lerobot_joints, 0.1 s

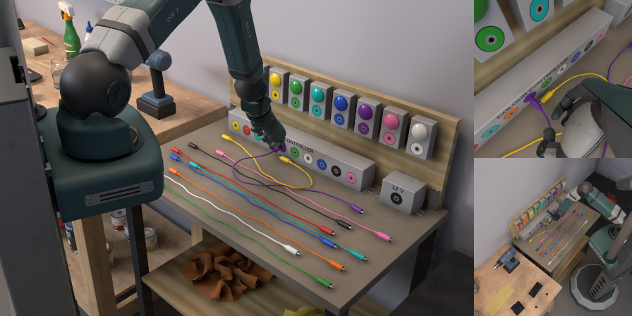R joints -31 56 104 -5 92, 536 320 944, 0 70 -71, 60 -57 -56, 7, tips 17 31 107, 18 63 108, 7 44 74. Torso joints 824. Base. Camera -62 -852 1656, 35 79 -51, 91 -41 -1
{"j1.pos": -30.6, "j2.pos": 55.6, "j3.pos": 104.2, "j4.pos": -4.9, "j5.pos": 92.3, "grip.pos": 7, "thumb_x.pos": 17.5, "thumb_y.pos": 31.1, "thumb_z.pos": 106.6, "index_x.pos": 18.1, "index_y.pos": 62.8, "index_z.pos": 107.9, "middle_x.pos": 6.7, "middle_y.pos": 43.6, "middle_z.pos": 74.1, "t1.pos": 824.4, "forward.pos": 0.0, "left.pos": 0.0, "turn_left.pos": 0.0}

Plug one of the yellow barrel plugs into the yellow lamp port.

{"j1.pos": -30.7, "j2.pos": 56.8, "j3.pos": 104.2, "j4.pos": -5.3, "j5.pos": 107.6, "grip.pos": 7, "thumb_x.pos": 17.4, "thumb_y.pos": 31.3, "thumb_z.pos": 106.7, "index_x.pos": 18.1, "index_y.pos": 63.3, "index_z.pos": 108.2, "middle_x.pos": 6.6, "middle_y.pos": 43.7, "middle_z.pos": 73.3, "t1.pos": 824.4, "forward.pos": 0.0, "left.pos": 0.0, "turn_left.pos": 0.0}
